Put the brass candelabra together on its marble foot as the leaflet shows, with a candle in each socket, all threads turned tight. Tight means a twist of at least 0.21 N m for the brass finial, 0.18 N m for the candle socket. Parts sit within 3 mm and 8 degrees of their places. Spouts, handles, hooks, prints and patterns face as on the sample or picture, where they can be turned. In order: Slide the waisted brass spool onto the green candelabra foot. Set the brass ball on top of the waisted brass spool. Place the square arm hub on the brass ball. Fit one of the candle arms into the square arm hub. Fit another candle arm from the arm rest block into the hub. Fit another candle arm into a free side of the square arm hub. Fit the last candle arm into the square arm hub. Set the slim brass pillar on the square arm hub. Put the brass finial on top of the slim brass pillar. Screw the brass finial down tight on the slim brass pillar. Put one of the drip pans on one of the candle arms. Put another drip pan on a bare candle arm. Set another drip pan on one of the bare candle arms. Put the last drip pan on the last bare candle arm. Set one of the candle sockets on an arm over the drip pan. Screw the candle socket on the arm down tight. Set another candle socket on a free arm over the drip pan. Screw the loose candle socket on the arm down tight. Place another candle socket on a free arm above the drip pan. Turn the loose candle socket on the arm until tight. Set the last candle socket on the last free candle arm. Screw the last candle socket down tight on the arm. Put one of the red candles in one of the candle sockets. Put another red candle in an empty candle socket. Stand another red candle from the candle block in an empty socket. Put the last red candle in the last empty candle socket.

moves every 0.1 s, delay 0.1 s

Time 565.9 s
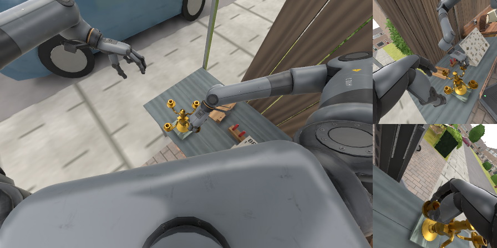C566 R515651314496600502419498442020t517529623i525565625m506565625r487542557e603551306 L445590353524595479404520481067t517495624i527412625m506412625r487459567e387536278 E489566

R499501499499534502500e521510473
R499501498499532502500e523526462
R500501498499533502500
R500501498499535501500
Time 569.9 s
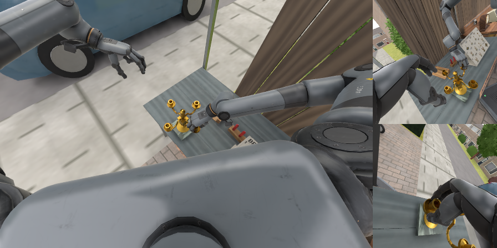C566 R516652314496600503406497467034t517521624i526572625m506572625r487540566e608552300 L445590352524595479404520481067t517495624i527412625m506412625r487459567e387536278 E489566

R498498500501450499500i500499500
R498499500501446498500e464510527
R498499500502445498500
R498499500502445498500
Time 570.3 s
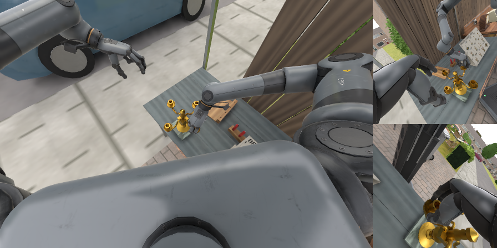C566 R515651314494600503451500413034t517521624i526572625m506572625r487540566e596555311 L445591352524595479404520481067t517495624i527412625m506412625r487459567e387536278 E489566

R498499500502445498500e458503522
R498499500502445498500
R498499500503445498500
R498499500503448498500e466498512
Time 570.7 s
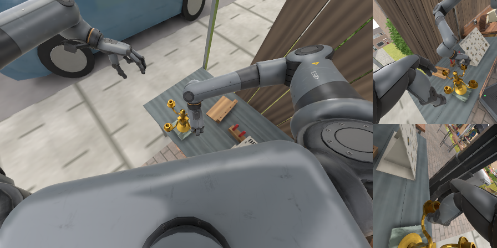C566 R515651314494600501528503404034t517521624i526571625m506572625r487540566e580556319 L445591352524595479404520481067t517495624i527412625m506412625r487459567e387536278 E489566

R498499500502454498500
R498499500502465498500
R499500500501481499500
R500500500
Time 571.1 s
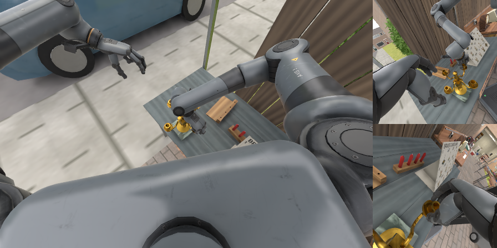C566 R514651314495600501581505442034t517521624i526571625m506572625r487540566e569555323 L445591352524595479404520481067t517495624i527412625m506412625r487459567e387536278 E489566

hold
hold
Rt500505500i500495500m500495500
Rt500506500i499494500
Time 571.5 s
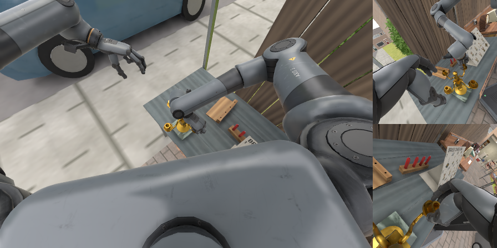C566 R514651314495600501584505446034t517521624i526571625m506572625r487540566e568555323 L445591352524595479404520481067t517495624i527412625m506412625r487459567e387536278 E489566

Ri499494500m500495500
Rt500505500i499494500m500494500
Rt500504500i499494500m500494500
Rt500502499i500498499m500499499
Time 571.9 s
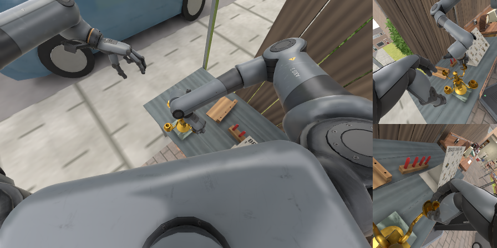C566 R514651314495600501584505446022t517527624i525565625m506566625r487540566e568555324 L445591352524595479404520481067t517495624i527412625m506412625r487459567e387536278 E489566

Rt500506498i500497498m500498498r500500499
Rt501510497i500496498m500496498r500500497
R500500500500506500500t501511497i500495498m500495498
R500500500500522500500i500494499r500500497
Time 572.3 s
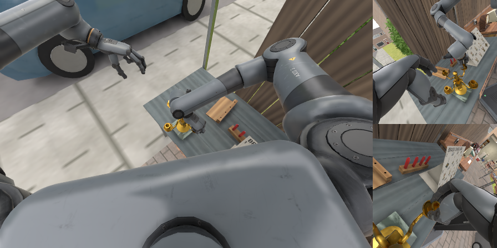C566 R514651314495600501584505446021t517528623i525564624m506566625r487541565e568555323 L445591352524595479404520481067t517495624i527412625m506412625r487459567e387536278 E489566

R501500500499538501500r500500497e519501495
R502501500499549501500
R502501500498555501500r500500497
R501501500498557502500e539500484
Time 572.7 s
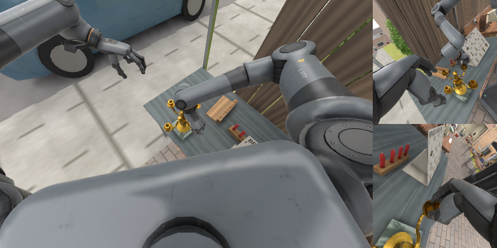C566 R514651314495600502549504413020t516529623i525564625m506566624r487541561e575556321 L445590353524595479404520481067t517495624i527412625m506412625r487459567e387536278 E489566

R501501500498558502500t502509498r500501497
R501500500498558502500
R501501500498558502500e541492475
R501501500499558502500r500501498
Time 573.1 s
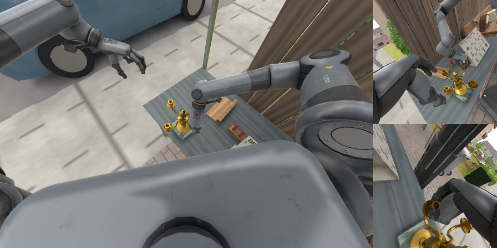C566 R515651314496600503467501406020t517529623i525564625m506566624r487541558e592556313 L445590353524595479404520481067t517495624i527412625m506412625r487459567e387536278 E489566

R501501500499555502500
R500501500499547502500
R501501500499539502500
R500501500499536502500e523514468
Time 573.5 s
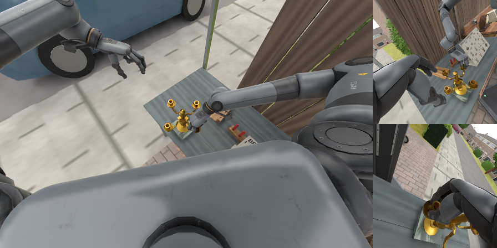C566 R515651314497600503410499457020t517529623i525564625m506566624r486542556e606552303 L445590353524595479404520481067t517495624i527412625m506412625r487459567e387536278 E489566

R500501499499535502500
R500501499499534502500
R500501499499535502500
R500501499499538501500
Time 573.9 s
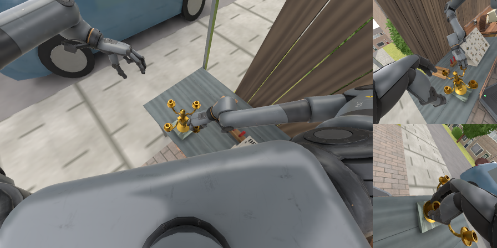C566 R515651313497600502400497506020t516528623i525564625m506566624r486542556e614561288 L445591352524595479404520481067t517495624i527412625m506412625r487459567e387536278 E489566

R500501500500541501500
R500501500500542501500
R501501501499541501500
R503501502500529500500t502508498i500499499m500491497r500501500
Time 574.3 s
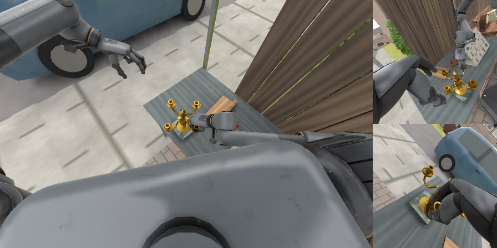C566 R514651313496600502420496560018t517530623i525560624m506567625r486542556e615580264 L445591353524595479404520481067t517495624i527412625m506412625r487459567e387536278 E489566

R504501502501513499500
Rt501505499
R504501501500501499500m500491497
Rm500490497
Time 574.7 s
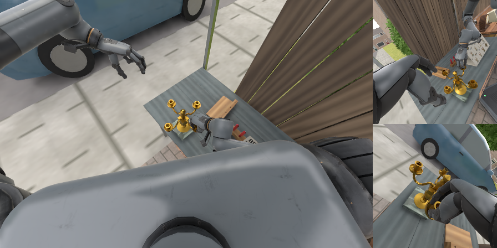C566 R515651313496600502438496578016t518532623i525560623m506568625r486543556e611588254 L445591353524595479404520481067t517495624i527412625m506412625r487459567e388536278 E489566

Rt500504499m500492497
Rt500502499m500496499
Rt500499500i500501500m500501500
Rt500499500
Rt500498500i500502500m500501500
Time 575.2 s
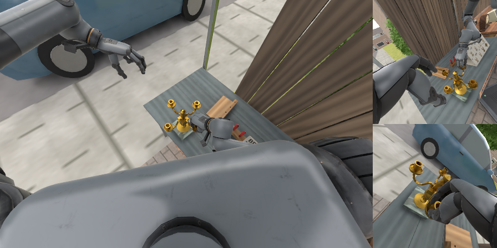C566 R515651313496600502438496578018t518531623i525561623m506570625r486543556e611588254 L445591353524595479404520481067t517495624i527412625m506412625r487459567e388536278 E489566

Rt500497500i500502500m500501500
Rt500494500i501505500m500503499
Rt500488501i501515501m500509499r500498504
Rt499488501i502519501m500510499r500499505
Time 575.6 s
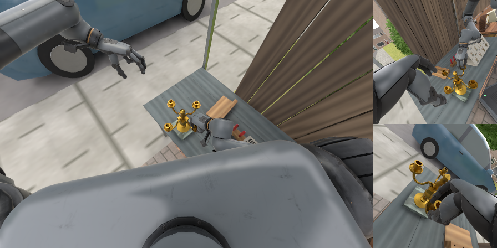C566 R515651313496600502438496578026t518527623i525565624m506573625r486543556e611588254 L445591353524595479404520481067t517495624i527412625m506412625r487459567e388536278 E489566

Rt499491501i501516501m500505500r500499505
Ri500504500m500499500r500499506
Rt500498500i500498500
Rr500499504
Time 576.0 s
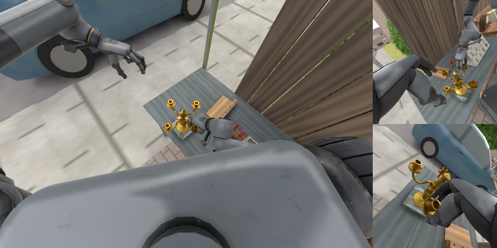C566 R515652313497600502438496578048t517516624i527581625m506579625r487541564e611588254 L445591352524595479404520481067t517495624i527412625m506412625r487459567e387536278 E489566

Rt500499500i500498500
hold
hold
R500500500500491500500
R500500500501481500500
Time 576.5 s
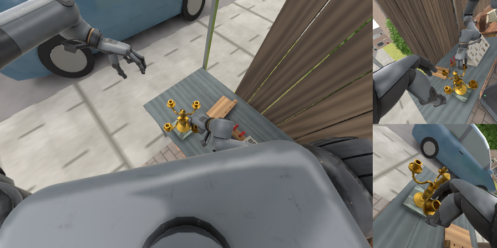C566 R515652313497600502437496578047t517515624i526578625m506578625r487540566e611588254 L445591352524595479404520481067t517495624i527412625m506412625r487459567e387536278 E489566

R500500501500477501500
R500499502499479502500
R500499502499488501500
R501499501500496500500
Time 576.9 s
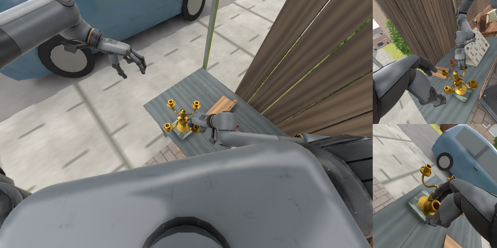C566 R515651314495600501417495555047t517515624i526578625m506578625r487540566e615578265 L445591352524595479404520481067t517495624i527412625m506412625r487459567e387536278 E489566

R500500499
hold
Rt500503500i500497500m500497500
Rt500505500i500495500m500495500
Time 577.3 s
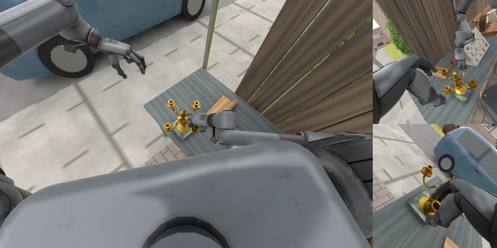C566 R515651314495600501416495554047t517515624i526578625m506578625r487540566e616577267 L445590353524595479404520481067t517495624i527412625m506412625r487459567e387536278 E489566

Rm500495500
Rt500505500i500495500m500495500
Rt500504500i500495500m500495500
Rt500504500i500495500m500495500
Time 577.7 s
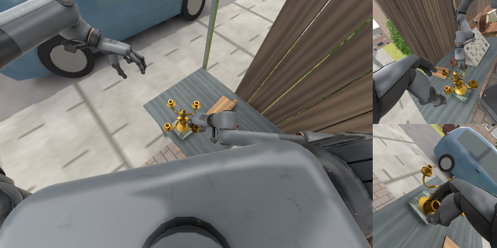C566 R515651314495600501416495554035t517521624i526572625m506572625r487540566e616577266 L445591352524595479404520481067t517495624i527412625m506412625r487459567e387536278 E489566

Rt500504500i500495500m500495500
Rt500505500i500495500m500495500
Rt500505500i500495500m500495500
Rt500505500i500499500m500495500
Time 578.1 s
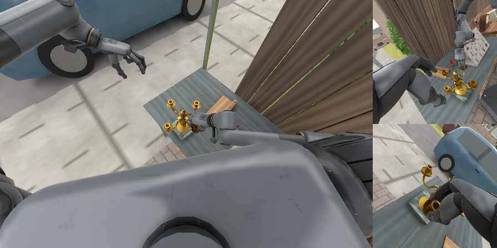C566 R515651314495600501416495554024t517526624i525567625m506566625r487540566e616577267 L445591352524595479404520481067t517495624i527412625m506412625r487459567e387536278 E489566

Rt500501500i500499500m500499500
Rt501512496i500494498m500495497r500500499
Rt502524492i499488497m500489495r500500497
Rt503527490i499486496m500487494
Rt503526490i499485495m500486494r500500497
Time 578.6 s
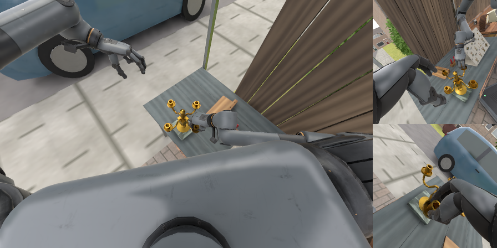C566 R515651314495600501416495554019t517529623i525565625m506565624r487540565e616577267 L445591352524595479404520481067t517495624i527412625m506412625r487459567e387536278 E489566

Rt503527490m500486494r500500497
Ri499485495m500485494
Rt503528489i499485495r500500497
Rt504529489
R500499500500502500500t504530488i499484495r500501497
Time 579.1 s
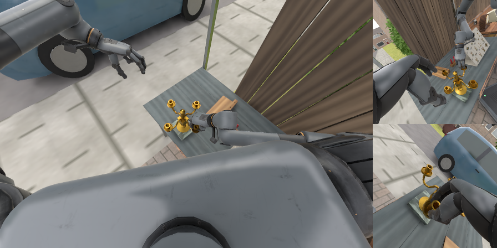C566 R515651314495600501416495554019t517529623i525565624m506564624r487540561e616577267 L445591352524595479404520481067t517495624i527412625m506412625r487459567e387536278 E489566

R500499499499515501500m500484493
R499500499498529501500r500501498
R499500499498537500500
R500499500499536500500
